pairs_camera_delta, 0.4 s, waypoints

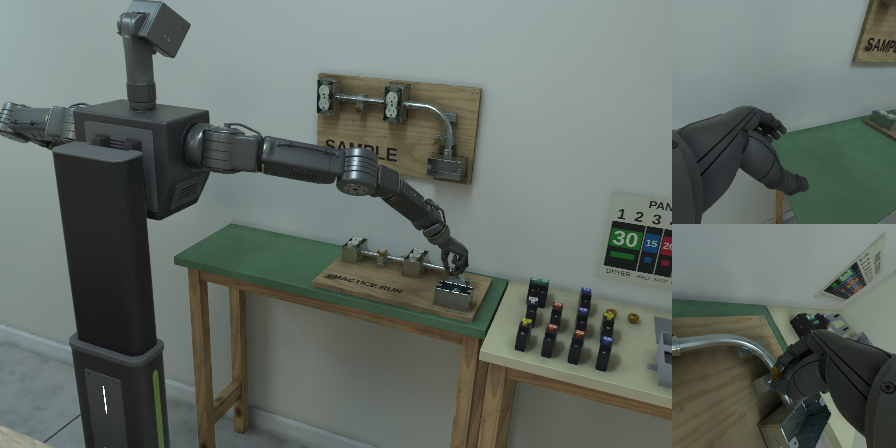R 327 132 1763, -2 93 36, 99 -2 10, 6, tips 13 28 105, 20 47 105, 5 47 105, -8 36 47, -17 34 44. L -504 -103 2003, 66 75 5, -44 44 -78, 64, tips 13 -1 104, 18 -78 105, 3 -77 105, -11 -78 102, -23 -79 90. Base. Camera 1717, 3 -93 -36

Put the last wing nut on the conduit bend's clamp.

R: position x=-1 y=+9 z=+4 grip=-6 thumb thumb_x=+2 thumb_y=+12 thumb_z=-4 index index_x=-1 index_y=-6 index_z=-2 middle middle_x=+0 middle_y=-6 middle_z=-3 ring ring_x=-1 ring_y=-1 ring_z=+0 little little_x=+0 little_y=+1 little_z=+0 | L: position x=+0 y=+0 z=+0 grip=-1 thumb thumb_x=+0 thumb_y=+0 thumb_z=+0 index index_x=+0 index_y=+0 index_z=+0 middle middle_x=+0 middle_y=+0 middle_z=+0 ring ring_x=+0 ring_y=+0 ring_z=+0 little little_x=+0 little_y=+0 little_z=+1 | base forward=+0 left=+0 turn_left=+0.0
